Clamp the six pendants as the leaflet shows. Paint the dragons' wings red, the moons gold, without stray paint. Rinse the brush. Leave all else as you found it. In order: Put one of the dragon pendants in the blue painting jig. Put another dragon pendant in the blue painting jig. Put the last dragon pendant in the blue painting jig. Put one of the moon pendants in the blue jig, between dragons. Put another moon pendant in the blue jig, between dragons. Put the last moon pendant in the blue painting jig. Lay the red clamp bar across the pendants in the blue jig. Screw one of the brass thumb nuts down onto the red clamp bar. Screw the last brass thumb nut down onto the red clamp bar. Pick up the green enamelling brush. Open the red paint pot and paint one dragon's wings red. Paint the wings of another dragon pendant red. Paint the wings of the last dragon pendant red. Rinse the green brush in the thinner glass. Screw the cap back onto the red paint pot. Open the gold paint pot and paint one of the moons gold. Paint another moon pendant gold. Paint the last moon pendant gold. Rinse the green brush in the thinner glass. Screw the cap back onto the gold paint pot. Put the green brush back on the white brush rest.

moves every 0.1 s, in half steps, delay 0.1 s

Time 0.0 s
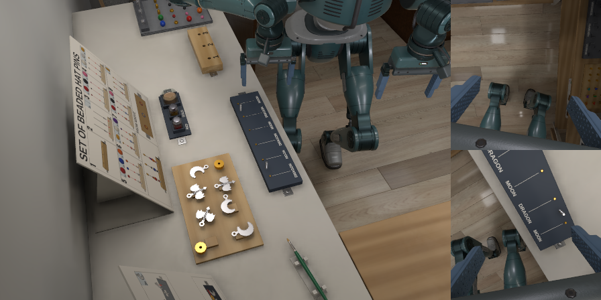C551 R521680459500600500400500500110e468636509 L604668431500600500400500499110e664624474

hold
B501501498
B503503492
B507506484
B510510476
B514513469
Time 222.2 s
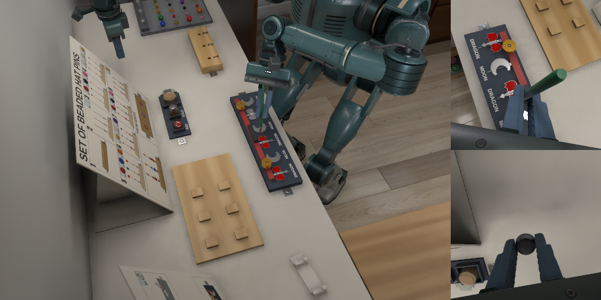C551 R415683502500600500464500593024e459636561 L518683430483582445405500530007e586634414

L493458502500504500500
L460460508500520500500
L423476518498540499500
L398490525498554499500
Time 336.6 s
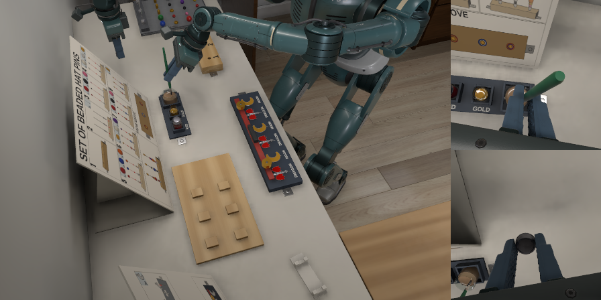C551 R414683502500600500464500593024e458636561 L452686474441580490483500598007e550637444

L490500484
L504496489
L513492498
L510486503
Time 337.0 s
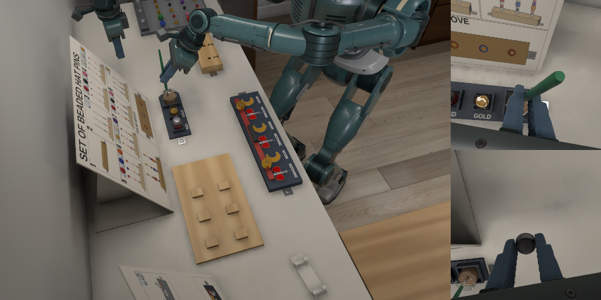C551 R414683502500600500464500593024e458636561 L450686472441580490483500599007e550638445

L504484501
L500482500
L500482500
L500488500
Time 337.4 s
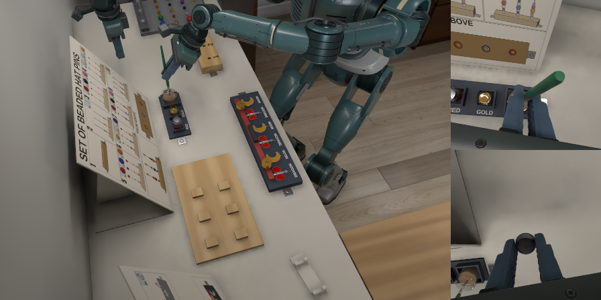C551 R414683502500600500464500593024e458636561 L451683472440580490483500599007e551636444

hold
hold
L500474500
L503450499
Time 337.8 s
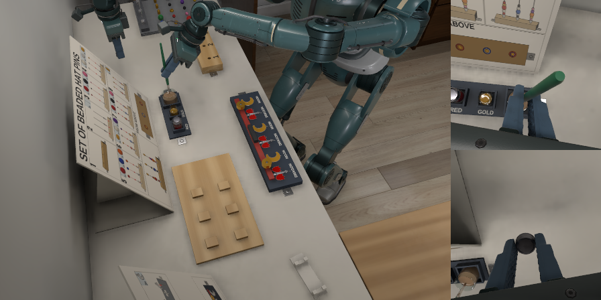C551 R415683502500600500464500593024e458636561 L451681472441580490483500599007e551635444

L513442485
R506500495 L525450468
R534504466500492500500 L543470444
R562508436500484500500 L556492429
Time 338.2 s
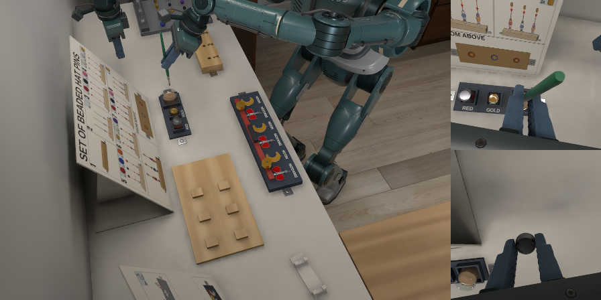C551 R415683502500600500464500593024e458636561 L454670469440580490483500599007e554630442

R578510419502480501500e506492462 L563502419
R579508420500478500500e506488454 L565504418
R579508422501478498500 L565504420
R579508422501480498500 L565504420
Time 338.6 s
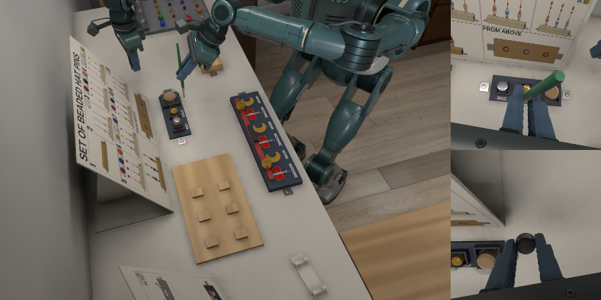C551 R429685486500600500452499588024e459635554 L467669453440579490483500599007e567630427

R579510420500480500500 L563504419e574500452
R578510419498480499500 L563502419e576502457
R574514425498482499500 L563500419
R567524433500484500500 L565502420
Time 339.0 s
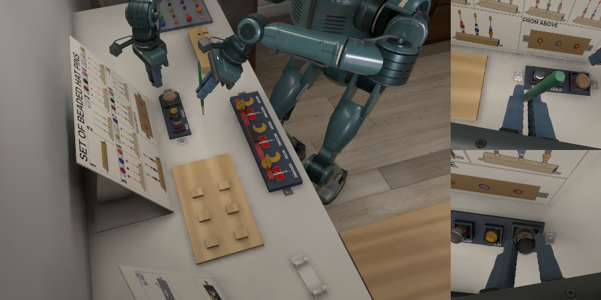C551 R446687469500600501439499579024e462635542 L480670436440580490483500599007e583630416

R543542457500488500500 L565502420
R519554481 L559504424
R503540497 L536502452
R500516500
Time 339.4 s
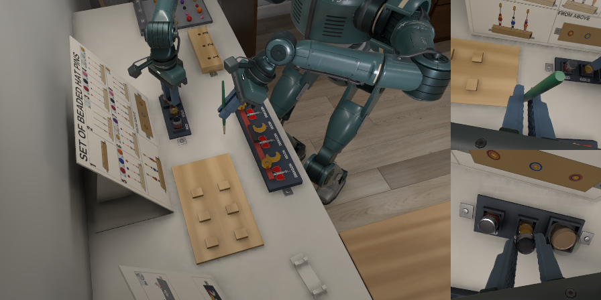C551 R455695460500600501433499574024e464638533 L494671419440580490483499599007e600634409

L502500501498500499500
hold
hold
R500504500
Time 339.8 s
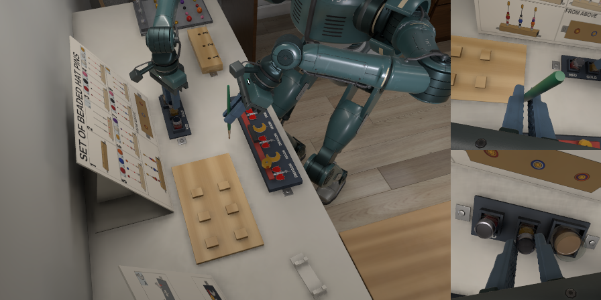C551 R455697460500600500433500574024e464639533 L496671417441580490483500599007e602635409

R500506500
R500510500
R500510500
R500510500
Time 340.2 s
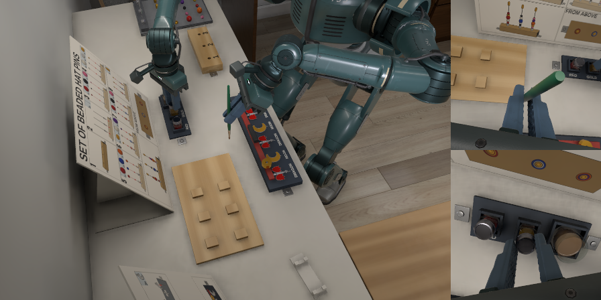C551 R456698460500600500433500574024e464640533 L496671417440580490483500599007e602635409

R500510500
hold
R500510500
hold
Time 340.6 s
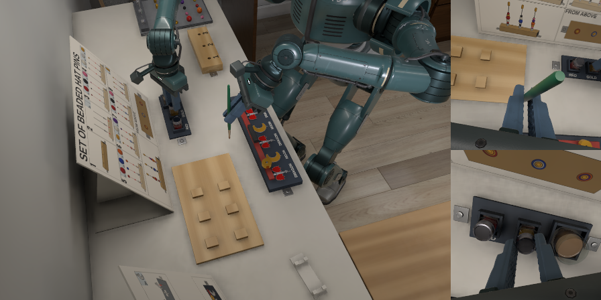C551 R455699460499600500433499574024e464640533 L496671417440580490483500599007e602635409

hold
R500500500498500499500
hold
R500500500498526499500
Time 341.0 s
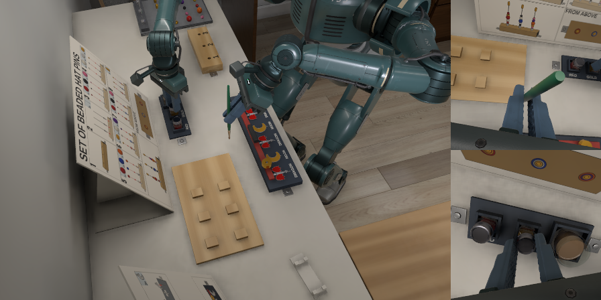C551 R455700460500600500433500574024e464641533 L496671417440580490483500599007e601635409

R500500500500572500500
R500500500500608500500e503486497
R501500498498620499500
R501500498498620499500
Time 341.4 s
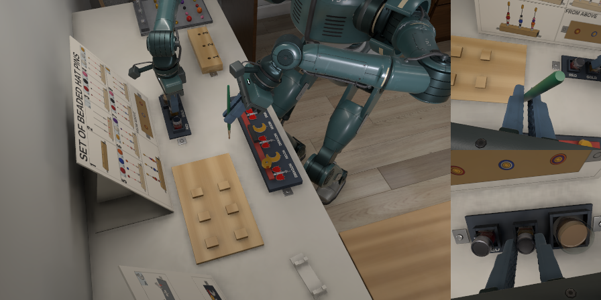C551 R455700460500600500472500596024e464639533 L496671417440580490483500599007e602635409

R501500498499620497500
R500500500499622497500
R500500500498622499500e503486497
R500500500500620500500
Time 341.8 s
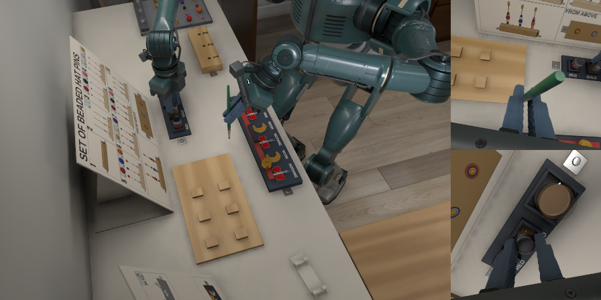C551 R455700460500600500556500583024e464638533 L496671417440580490483500599007e602635409

R500500500501620498500
R500500500499622497500
R502500501498622499500
R502500501500622500500e506484495
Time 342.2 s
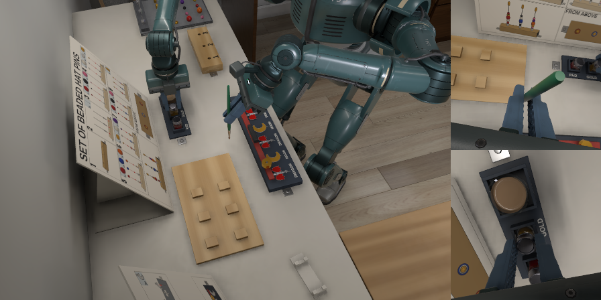C551 R455700460500600500600500509024e465635533 L496671417440580490483500599007e602635409

R502500501501622498500
R502500501501622498500
R502500501501620498500
R502500501501620498500
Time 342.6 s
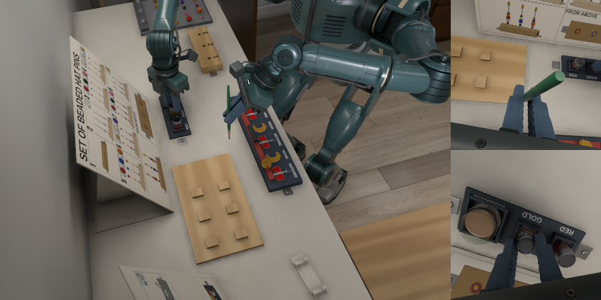C551 R455700460500600500570500428024e466633533 L496671417440580490483500599007e602635409

R502500501501622498500e508482494
R502500501501622498500
R500500500500622500500 L500500500
R500500500500610500500
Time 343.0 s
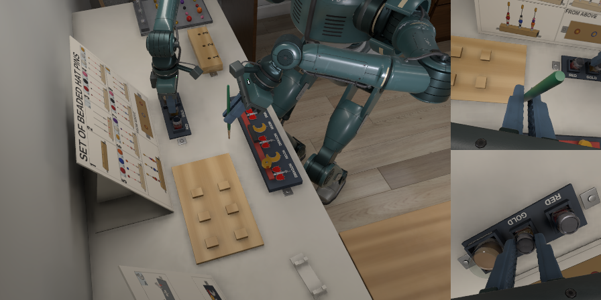C551 R455700460500600500488500401024e467629532 L496671417440580490483500599007e602634409

R500500500500590500500
R500500500499570497500
R500500500499554497500
R500500500500540500500
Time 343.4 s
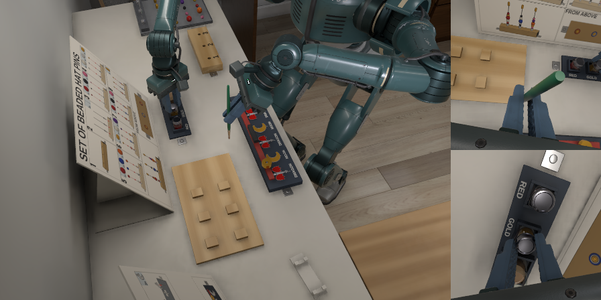C551 R455700460500600500429500429024e469627531 L496671417440580490483500599007e601634409

R500500500500532500500
R500500500500526500500
R500500500500492500500
hold
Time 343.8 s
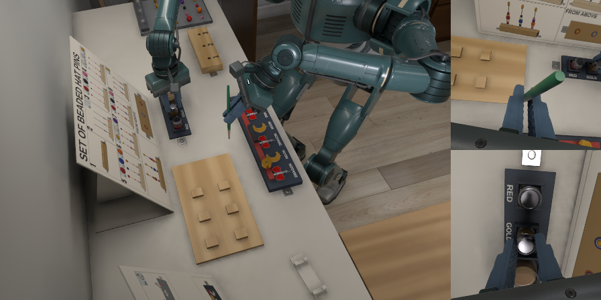C551 R455700460500600500415500447024e469626531 L496671417440580490483500599007e601634409

hold
hold
hold
R500500500500498500510
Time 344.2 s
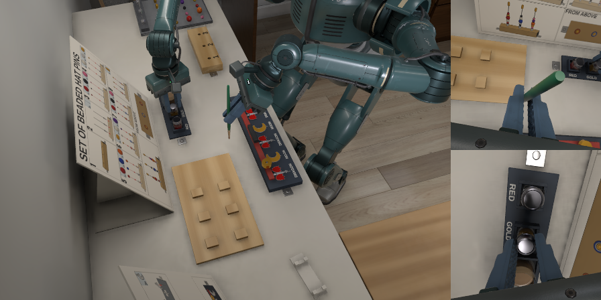C551 R455700460500600500419500441024e469627531 L496671417440580490483500599007e601634409

R500500500500498500503
R500500500500498500510
hold
hold
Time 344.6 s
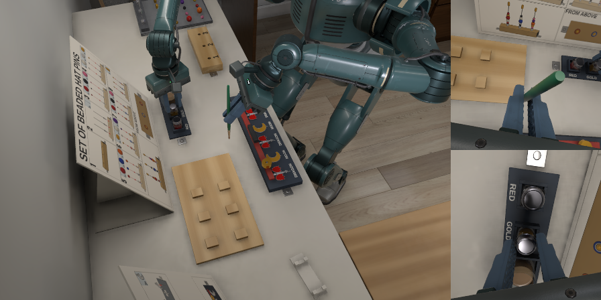C551 R455700460500600500420500441031e469627531 L496671417440580490483500599007e601634409

hold
R501478504
R501438509
R504422528500496500500
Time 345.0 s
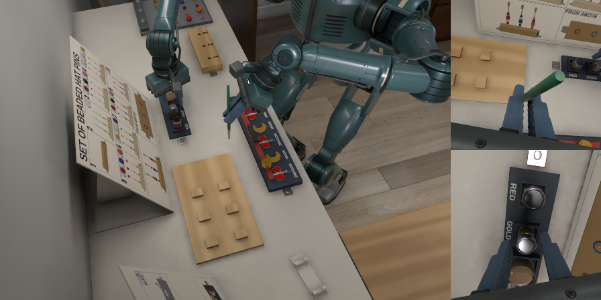C551 R455699460500600500420500440036e469626531 L496671417440580490483500599007e601634409

R509440564502492501500
R511468592502488501500
R513482600500486500500
R516486603501484498500
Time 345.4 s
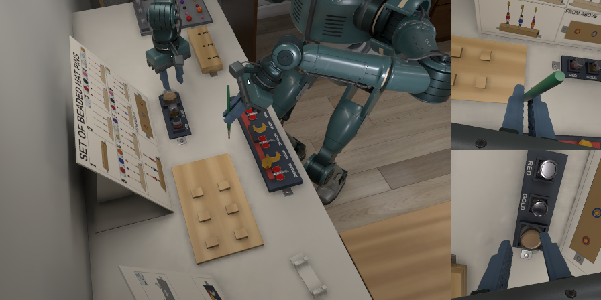C551 R457686472499600500423500436036e468618544 L496671417440580490483500599007e601635409

R516486603503486499500e484512606
R514488603503486499500e488520605
R514488603500486500500e498520606
R516488603500484500500e505524604
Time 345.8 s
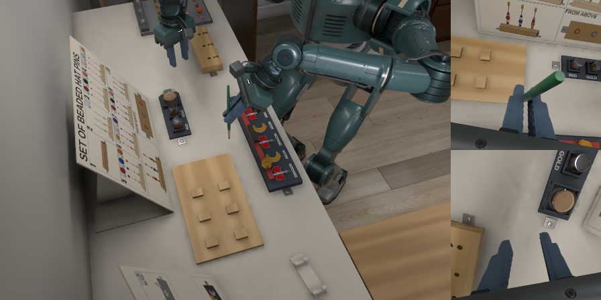C551 R460683493500600500430500428036e464619567 L496671417440580490483500599007e601634409

R515488605503484499500e506544602
R513488605503484499500e511552600
R512488602503486499500e518556598
R510490581502490501500
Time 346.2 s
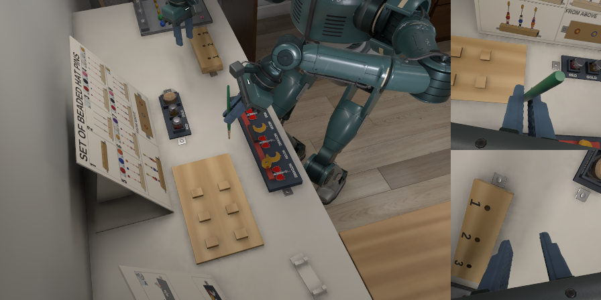C551 R463681515500600500439500421036e466627590 L496671417440580490483500599007e601635409

R506496542502494501500
hold
hold
hold
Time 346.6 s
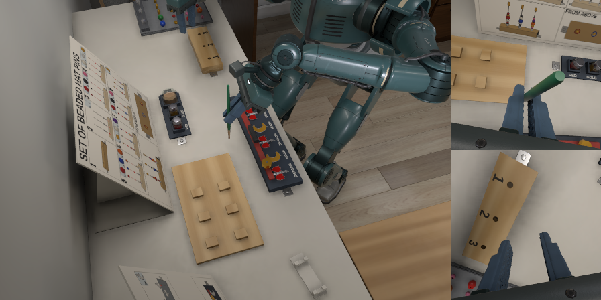C551 R465679526499600500443500418036e468634599 L496671417440580490483500599007e601635409

B500501500
B502505498
B505510497
B508515495
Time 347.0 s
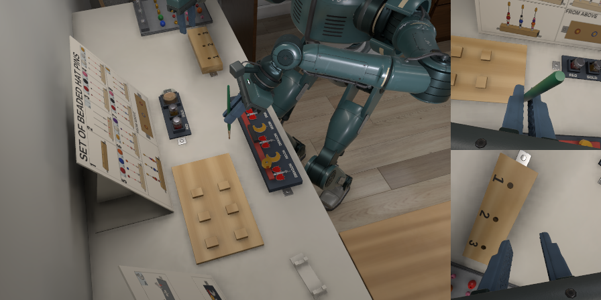C551 R465679525500600500443500418036e469634599 L496671417440580490483500599007e602634408

B510520493
B512525492
B513529491
B515532490
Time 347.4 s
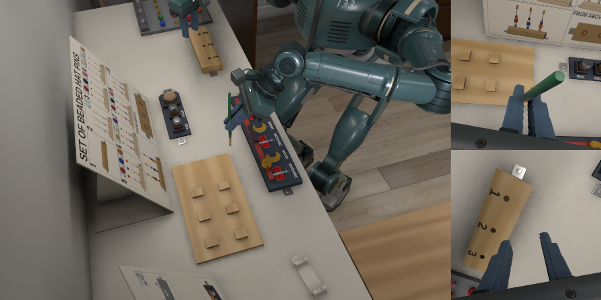C551 R468679519500600500441500419036e473634592 L496671410440580491485500599007e602634399

B517534488
B518536488
B518537488
B518537488
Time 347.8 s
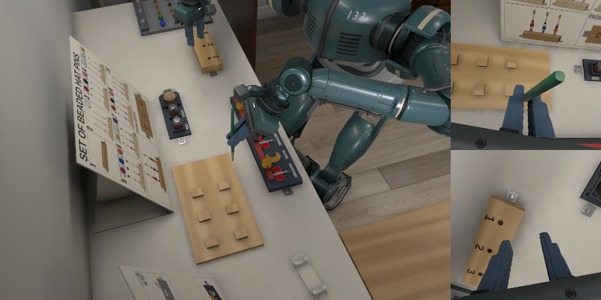C551 R473679508500600500439500421036e480634581 L498671398440580493488500599007e603634384

B518537487
B517536488
B516533489
B514530490
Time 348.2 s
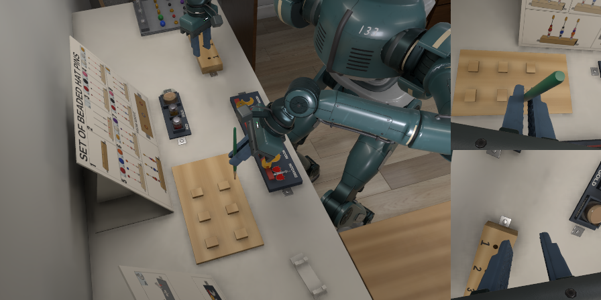C551 R478679495500600500436500423036e488634568 L499671384440580495492500600007e603634367

B513527491
B511524492
B509519494
B507514495
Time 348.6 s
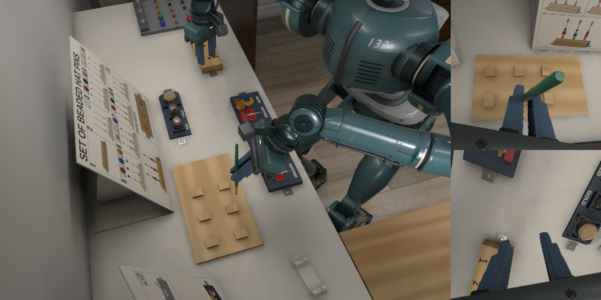C551 R481679485500600501434500425036e493634558 L499671374440580497495500600007e603635354

B504509497
hold
hold
hold
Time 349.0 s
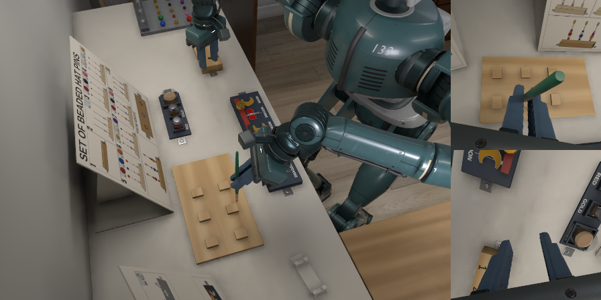C551 R483679482500600501433500426036e495634555 L499671371440580498496500600007e603635349

hold
hold
R460502508500516500508 L528514477505470476500
R417504518500532500515 L559528453510440453500
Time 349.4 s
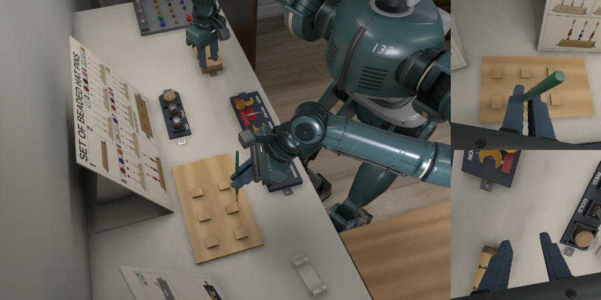C551 R483679482500600500433500426036e495634555 L499671371440580497496500600007e603635349

R397506522500540500500 L573530447515428444500
R397506522500540500509 L576530450522426444500
R399506523499540502500 L575528454531426447500
R399506523499540502507e488490477 L571528459538426451500
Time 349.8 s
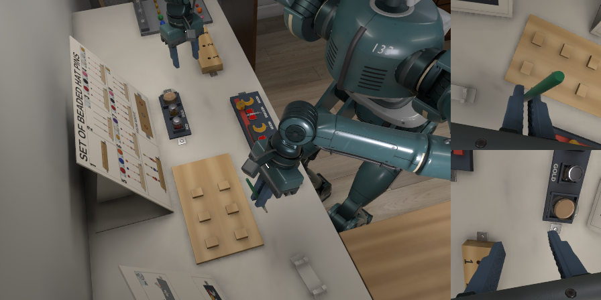C551 R464680486501600500416501445058e494634554 L513676361476596488450499587007e599630352

R397504520499540502500e485484468 L570526463545426457500
R397504520499540502508e480490462 L568524465549426465500
R397506520499540502500 L563522465553428472500
R397506522501540503507 L559520466555428479500
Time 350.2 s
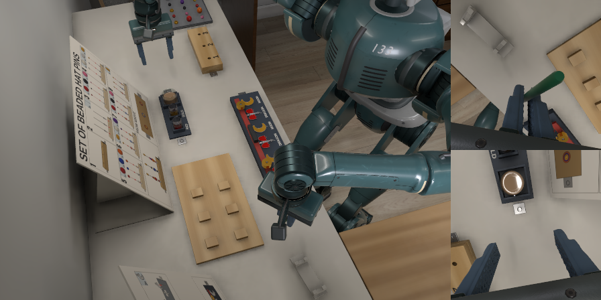C551 R442682491501600500404501472073e491632547 L528682353507598516412499548007e598635351

R397504522501540503500 L552518466559428487500
R404504518499536502500 L549518465560428496500e571546474
R440502511499524502500 L547518464560428504500e591544476
R478500504 L543522463554430508500e602548482
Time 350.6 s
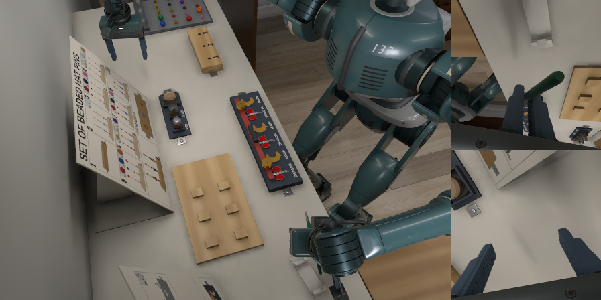C551 R421683496501600500400501500080e485632534 L539686346497582557400499496007e609644346

L530540472539450510500
L516554484522472509500
L504542493509488505500
hold
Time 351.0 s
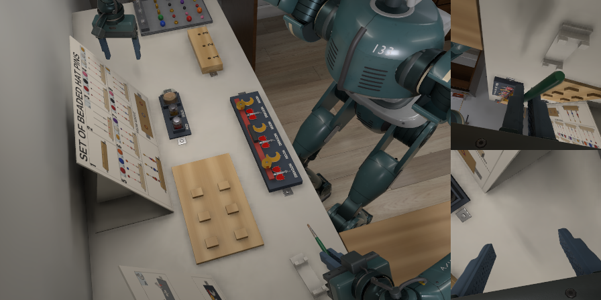C551 R419683497500600500400500504080e484632532 L546694340467561572409500459007e625654343

R500500500
L500500500
L497502501
L479508500
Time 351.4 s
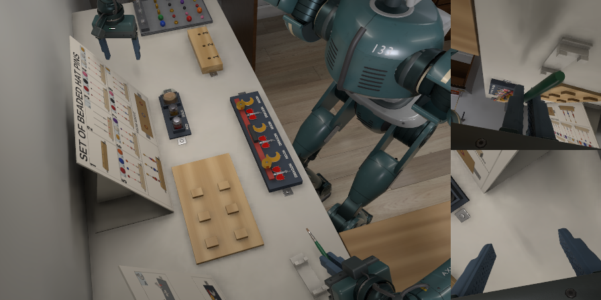C551 R419683497500600500400500504080e484632532 L546696340465560572410500457007e626655343

L461516498
L454524498501498498500
L461526496
L478528497
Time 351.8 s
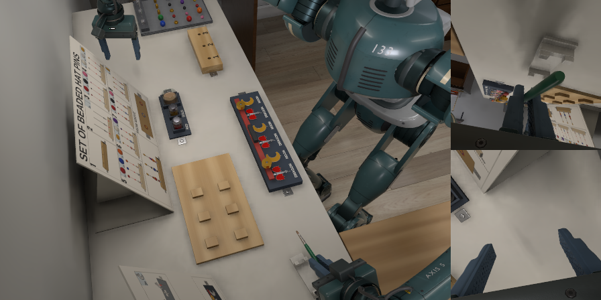C551 R419683497500600500400500504080e484632532 L540699340466560572410500457007e619656344

L490532499
L498528499
L500520500
L502512501
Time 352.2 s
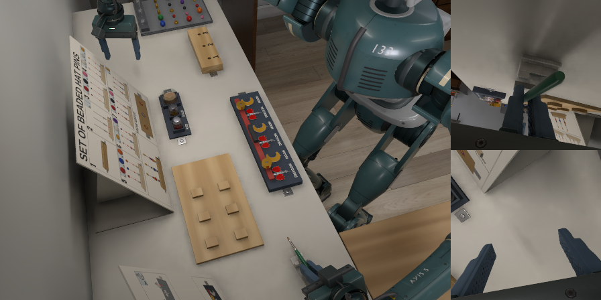C551 R419683497500600500400500504080e484632532 L537705339465560572410500456007e615659344

hold
L500500500
hold
L500500500500500500510
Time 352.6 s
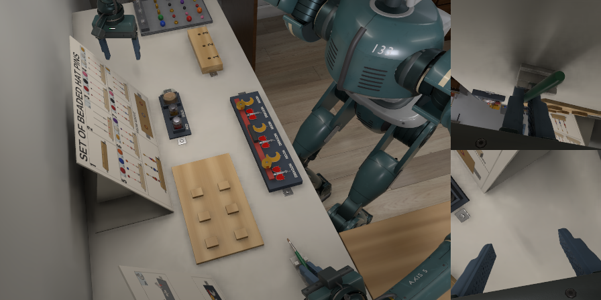C551 R419683497500600500400500504080e484632532 L537706339465560572410500456007e615660344

L500500500500500500504
L500500500500500500511
hold
hold
